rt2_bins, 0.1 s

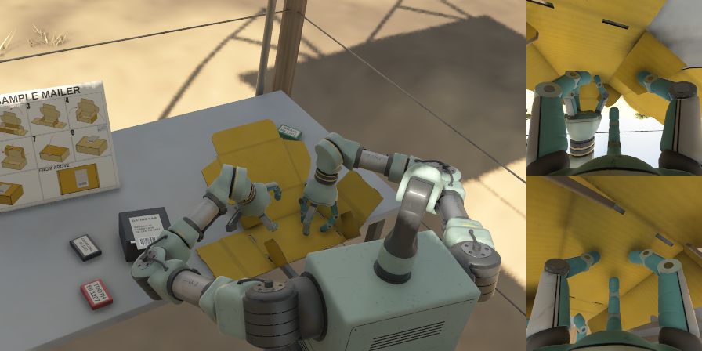R 540 -138 21, -10 12 -99, -98 -21 7, 48, tips 0 -32 147, 28 16 147, -27 15 147. L 566 -9 77, 29 -60 -75, 58 73 -35, 74, tips 0 45 147, 39 -23 146, -39 -23 147. Base. Camera -678 631 1291, 71 -35 -62, -35 -93 12

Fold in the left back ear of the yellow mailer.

0 128 128 128 128 128 128 149 128 128 128 128 128 128 128 128 128 131 125 121 128 128 128 123 128 128 128 128 128 128 128 128 128 128 128 128
